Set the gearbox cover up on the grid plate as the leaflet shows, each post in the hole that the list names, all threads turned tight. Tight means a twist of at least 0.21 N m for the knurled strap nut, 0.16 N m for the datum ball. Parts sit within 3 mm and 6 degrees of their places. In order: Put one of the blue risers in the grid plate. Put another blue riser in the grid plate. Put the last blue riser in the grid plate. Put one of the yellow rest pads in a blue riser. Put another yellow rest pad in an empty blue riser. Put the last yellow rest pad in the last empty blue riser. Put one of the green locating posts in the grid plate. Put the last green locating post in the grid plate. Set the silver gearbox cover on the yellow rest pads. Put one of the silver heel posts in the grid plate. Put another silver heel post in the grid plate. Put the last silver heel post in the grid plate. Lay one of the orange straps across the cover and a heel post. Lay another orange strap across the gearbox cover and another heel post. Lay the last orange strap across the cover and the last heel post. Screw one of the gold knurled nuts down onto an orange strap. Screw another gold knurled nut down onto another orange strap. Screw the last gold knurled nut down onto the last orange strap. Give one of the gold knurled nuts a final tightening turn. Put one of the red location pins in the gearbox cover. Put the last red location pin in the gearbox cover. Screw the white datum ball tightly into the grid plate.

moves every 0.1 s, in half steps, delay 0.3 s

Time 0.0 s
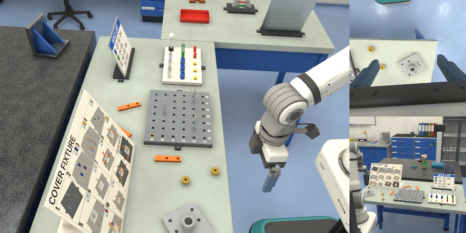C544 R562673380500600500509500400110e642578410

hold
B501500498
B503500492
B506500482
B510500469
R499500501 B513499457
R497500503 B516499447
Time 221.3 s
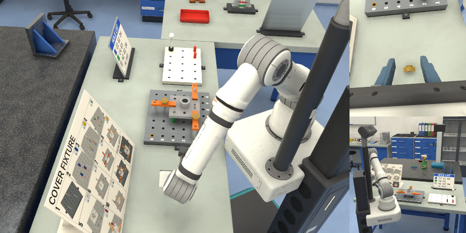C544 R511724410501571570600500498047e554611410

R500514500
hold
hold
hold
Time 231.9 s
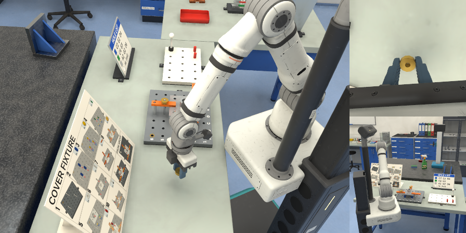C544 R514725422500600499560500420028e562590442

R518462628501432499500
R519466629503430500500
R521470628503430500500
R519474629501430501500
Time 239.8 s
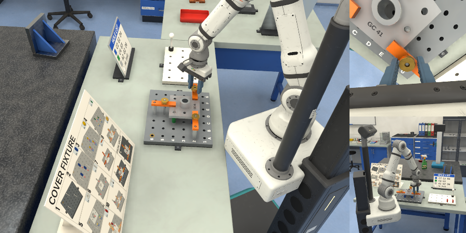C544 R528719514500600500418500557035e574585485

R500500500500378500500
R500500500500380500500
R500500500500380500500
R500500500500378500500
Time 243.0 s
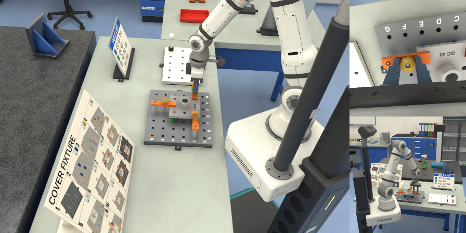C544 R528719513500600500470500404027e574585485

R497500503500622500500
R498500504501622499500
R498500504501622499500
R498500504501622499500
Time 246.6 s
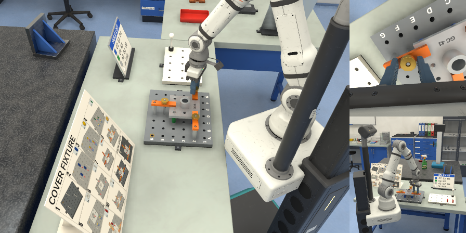C544 R528719514500600500473500404035e574585485

R500500500500378500500
R500500500500378500500
R500498500500378500500
R500498500500378500500
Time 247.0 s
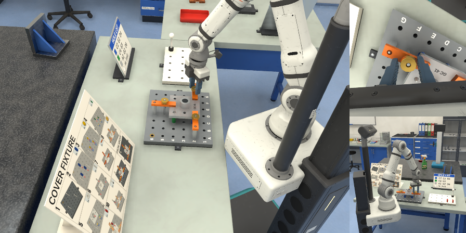C544 R528719514500600500559500419035e574585485

R500500500500382500500
R500500500500398500500
R500500500500420500484
R500500500500456500500
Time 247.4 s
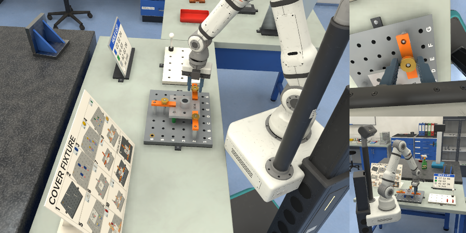C544 R528719514500600500600500495035e574585485

R500500500500492500500
R500500500501528501500
R500500500501560501500
R500500500500590500500
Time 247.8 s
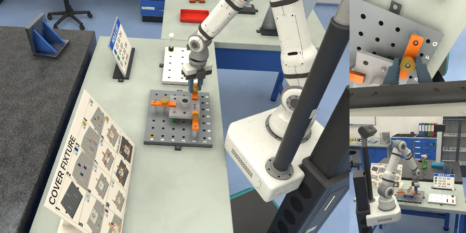C544 R528719514500600500591500540028e574585485

R500500500500610500500
R499500499500620500500
R499500499500622500500
R497500500500622500500
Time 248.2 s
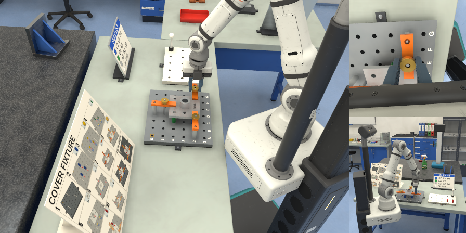C544 R528719514500600500598500481027e574585485

R497500500500622500500
R497500500501622501500
R497500500501622501500
R496500501500622500500
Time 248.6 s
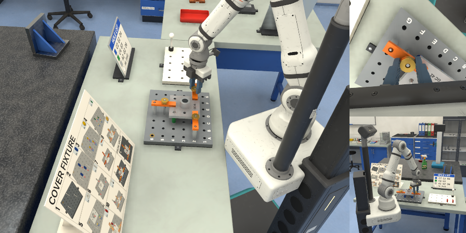C544 R528719513500600500547500411027e574585485

R496500501500622500500
R497500503501622501500
R497500503501622501500
R497500503501622501500
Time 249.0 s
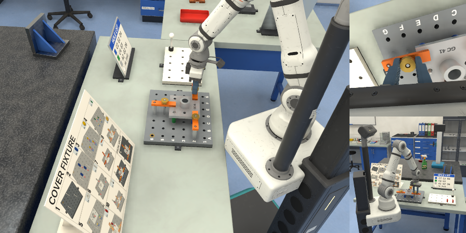C544 R528720513500600500470500405027e574585485

R497500503500622500500
R498500504500622500500
R498500504501622499500
R498500504501622499500
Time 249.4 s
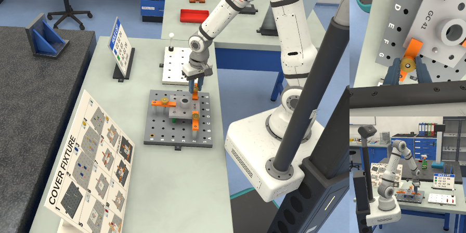C544 R528720513500600499407500464027e574585485

R498500504500622500500
R500500503500622500500
R501500504500622500500
R501500504500622500500
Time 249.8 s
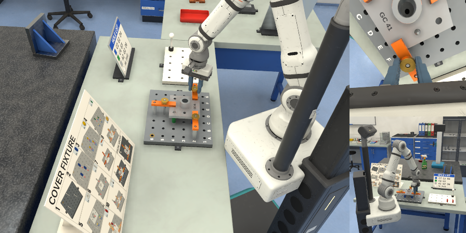C544 R528720513500600500414500550027e574585485

R500500503501618499500
R501500501500602500500
R501500501500582500500
R501500501500548500500
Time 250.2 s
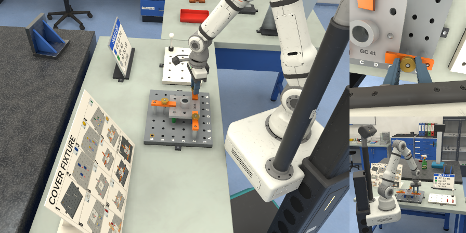C544 R528720513500600500496500600027e574585485

hold
hold
hold
R501500501500496500510
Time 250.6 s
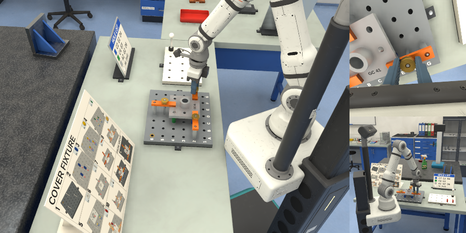C544 R528720513500600500534500594027e574585485

R501500501500490500508
R501500501500468500500
R501500501500440500500
R500500500500410500500
R500498500500388500500
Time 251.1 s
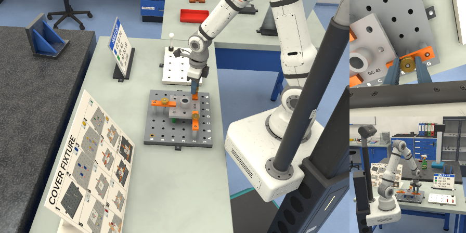C544 R528720513500600500529500596033e574585485

R500498500500380500500
R500500500500378500500
R500500500500378500500
R500500500500378500500
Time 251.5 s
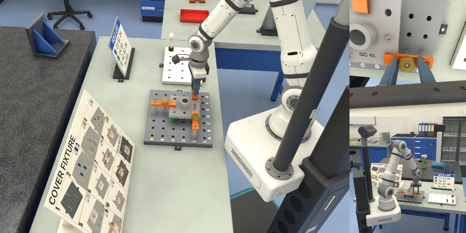C544 R528720514500600500471500596035e574585485

R501500499500378500500
R501500499500378500500
R500500500500378500500
R500500500500380500500
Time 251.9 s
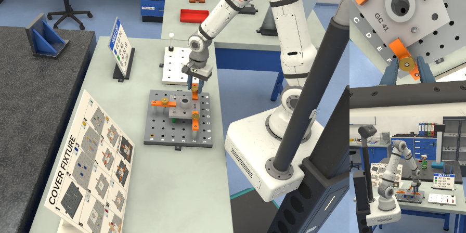C544 R528720514500600500407500537035e574585485

R500500500500380500500
R500498500500378500500
R500498500500378500500
R500500500500378500500
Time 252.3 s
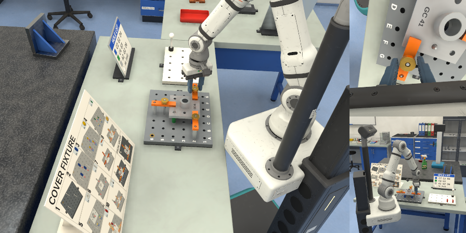C544 R528720514500600500419500442035e574585485

R500500500500378500500
R500500500500378500500
R500500500500378500500
R500500500500378500500
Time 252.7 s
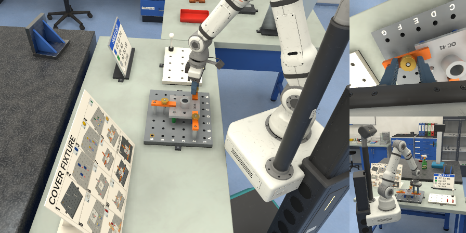C544 R528720514500600500484500401035e574585485

R500500500500378500500
R500500500500378500500
R500500500500378500500
R500498500500382500500
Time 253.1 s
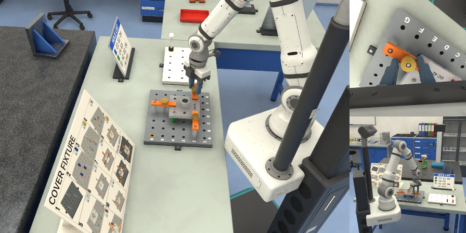C544 R528720514500600500567500426035e574585485

R500498500500398500500
R500500500501420501484
R500500500500456500500
R500500500500492500500
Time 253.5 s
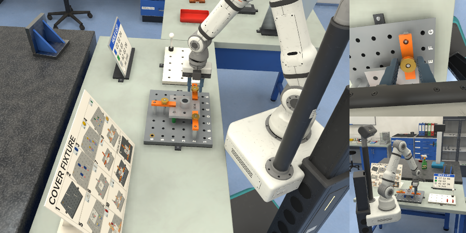C544 R528720514500600500599500515035e574585485

R500500500500528500500
R501500499500558500500
R501500499500590500500
R500500500500610500500
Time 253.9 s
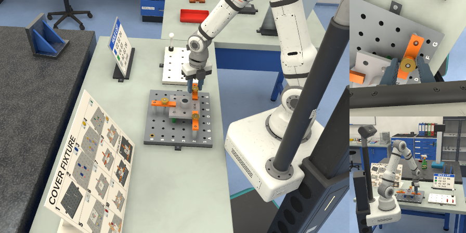C544 R528720514500600500591500540035e574585485

R499500499500620500500
R499500499500622500500
R497500500500622500500
R497500500501622501500
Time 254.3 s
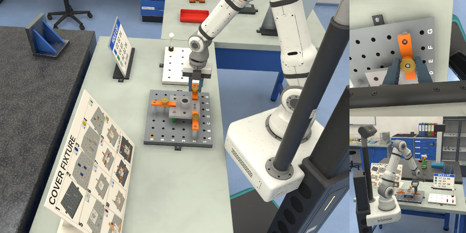C544 R528720514500600500598500482028e574585485

R497500500501622501500
R497500500500622500500
R499500501500622500500
R499500501500622500500
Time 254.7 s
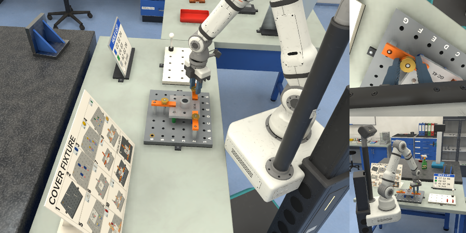C544 R528720513500600500547500412028e574585485

R499500501500622500500
R499500501500622500500
R499500501500622500500
R499500501500622500500
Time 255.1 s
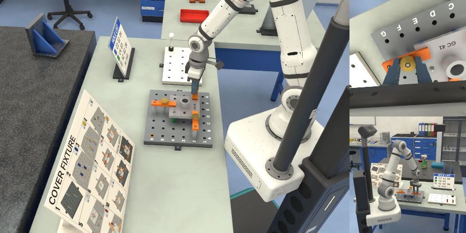C544 R528720513500600500450500413027e574585485

R499500501500622500500
R499500501500622500500
R499500501500622500500
R499500501500622500500
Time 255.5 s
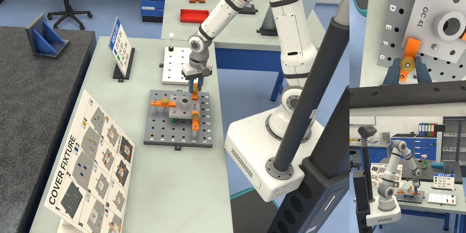C544 R528720513500600500401500485027e574585485

R499500501500622500500
R499500501500622500500
R499500501500622500500
R499500501500618500500
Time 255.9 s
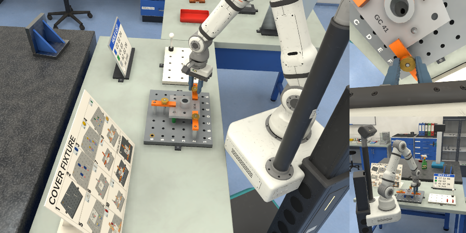C544 R528720513500600500427500568027e574585485

R499500501500602500500
R499500501500582500500
R499500501500548500500
hold
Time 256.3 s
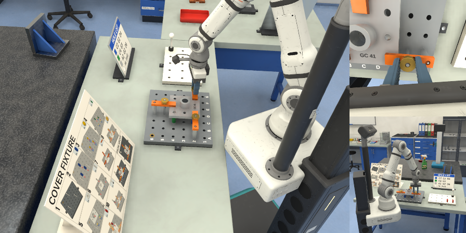C544 R528720513500600500495500600027e574585485

hold
hold
R499500501500496500510
R499500501500490500508
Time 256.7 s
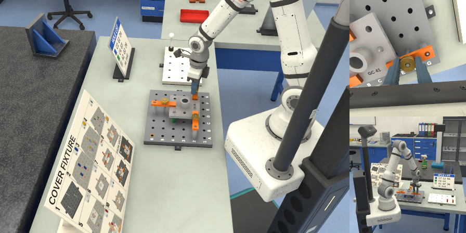C544 R528720513500600500533500594027e574585485

R499500501500470500500
R500500500500444500500
R500498500500416500500
R500498500500396500500
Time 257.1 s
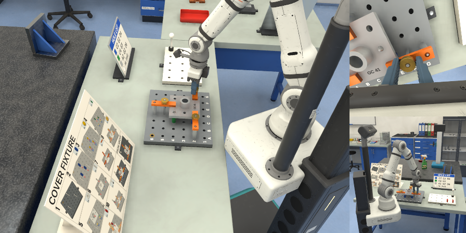C544 R528720513500600500528500596035e574585485

R500500500500386500500
R500500500500384500500
R500500500500384500500
R500500500500384500500
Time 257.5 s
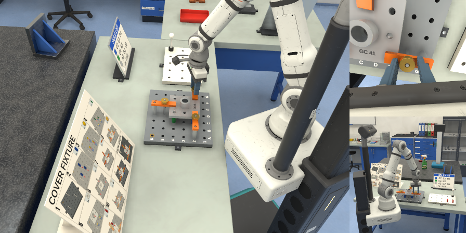C544 R528720513500600500465500594035e574585485

R500500500500386500500
R500500500500386500500
R500500500500384500500
R500500500500384500500
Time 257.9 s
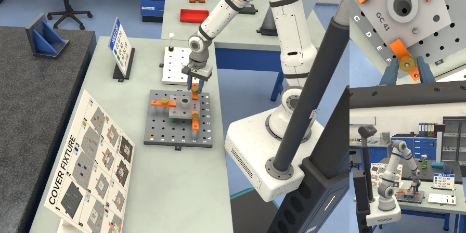C544 R528720513500600500406500535035e574585485

R500500500500384500500
R501498499500384500500
R500498500500384500500
R500500500500384500500
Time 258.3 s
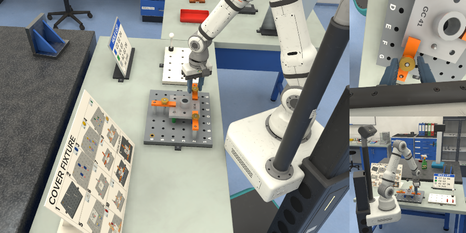C544 R528720513500600500412500452035e573585485

R501500501500384500500
R501500501500388500500
R500500500500404500500
R500500500500426500480
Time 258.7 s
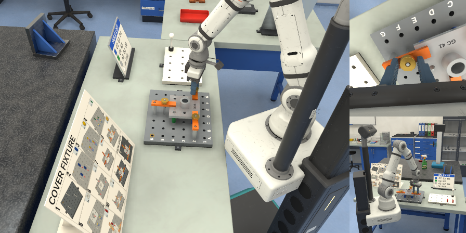C544 R528720513500600500478500402035e573585485

R500500500501460501500
R500498500501492501500
R501500499500528500500
R499500501500558500500
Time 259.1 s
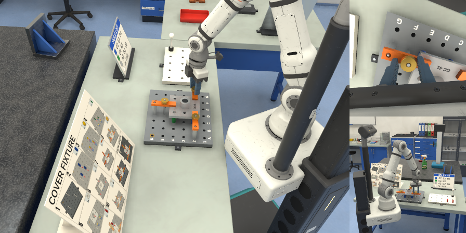C544 R528720514500600500542500409035e574585485

R499500501500586500500
R499500501500608500500
R499500501500620500500
R499500501500622500500
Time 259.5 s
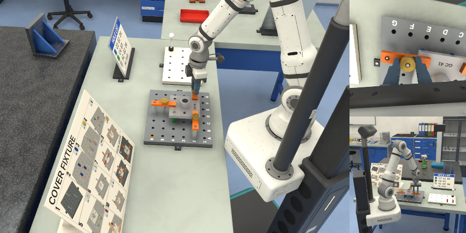C544 R528720513500600500515500401027e574585485

R499500501500622500500
R499500501500622500500
R499500501500620500500
R499500501500618500500
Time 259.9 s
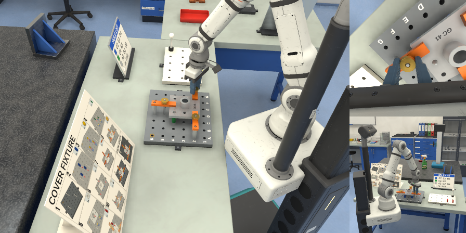C544 R528720513500600500435500424027e574585485

R499500501500602500500
R499500501500584500500
R499500501500568500500
R499500501500560500500
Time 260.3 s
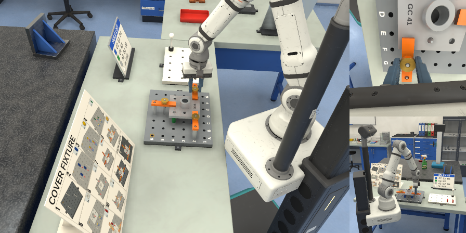C544 R528720513500600500400500499027e573585485

R499500501500556500500
R499500501500556500500
R499500501500558500500
R499500501500558500500
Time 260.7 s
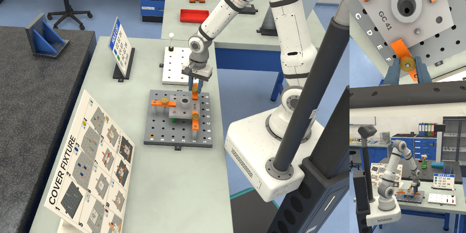C544 R528720513500600500413500549027e573585485

R499500501500556500500
R499500501500554500500
R499500501500536500500
hold
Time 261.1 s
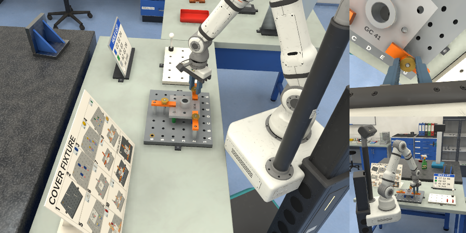C544 R528720513500600500435500576027e573585485

hold
R499498501500506500511
hold
hold
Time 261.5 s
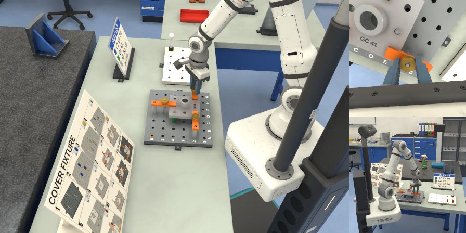C544 R528720513500600500450500587027e573586485

hold
hold
hold
R500500500
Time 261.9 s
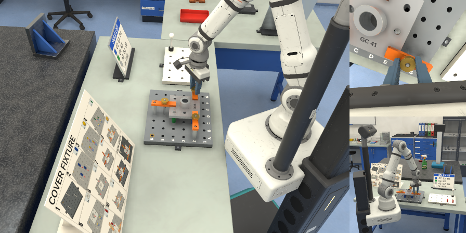C544 R528720513501600500451500587027e573586485

hold
R500498500
R500482500
R500462494500494500500
R501450469500470500500
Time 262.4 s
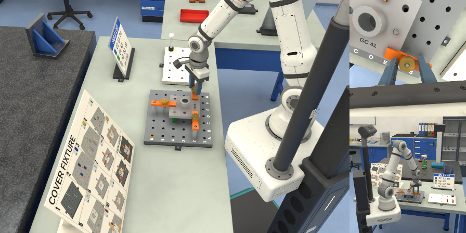C544 R528720514500600500452500588038e573586485

R499450441500444500500
R499460416500420500500
R499474402500408500509
R499488400499402501500
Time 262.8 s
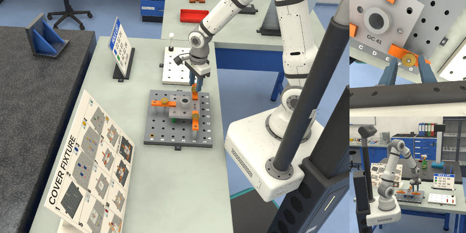C544 R528713511500600500444500583038e578583481

R499498400497402500500
R499510408499410499500
R499520419499422499500
R499528443499446499500
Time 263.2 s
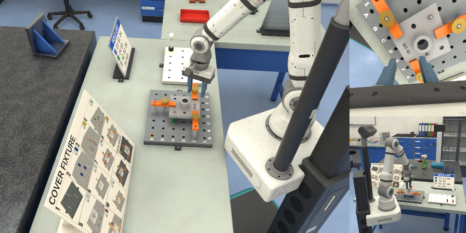C544 R528707492500600501406499533047e585579471

R498532469499470501500
R499526487499486501500
R500516497
R500506500
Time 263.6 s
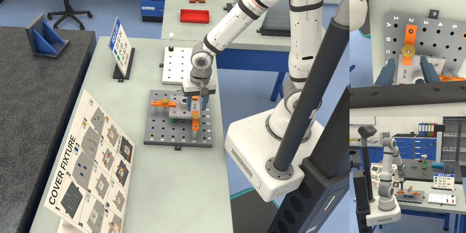C544 R527711475500600501403501477047e584579466

R500502500
hold
hold
R500514500
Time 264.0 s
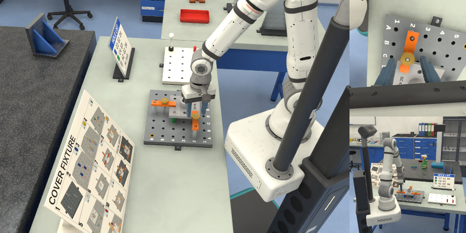C544 R527715473500600500404500471047e580580466

R500526500
R500526500
R500516500
hold
hold
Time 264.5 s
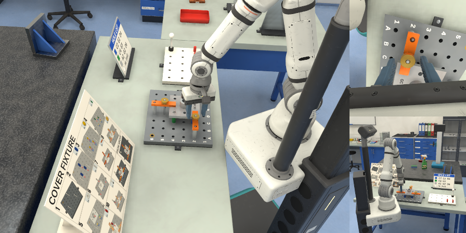C544 R527718473500600500404500472047e576581467

R500500500500500500468
hold
hold
hold
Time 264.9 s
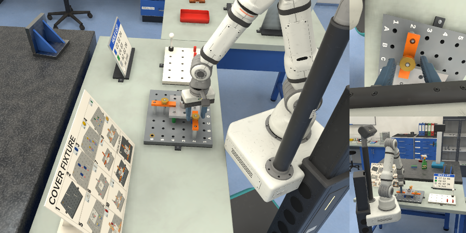C544 R527720473500600500404500472047e575582467

hold
hold
hold
hold
